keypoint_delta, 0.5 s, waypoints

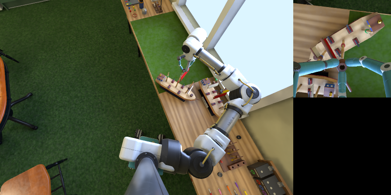R 269 823 536, 2 100 -2, 9 2 100, 15, tips 0 -13 199, 11 7 199, -13 8 199. Base. Camera 1194, 0 93 36, 100 0 0

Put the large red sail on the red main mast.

R503598495496501519491500491t500503499i496498499m505497499
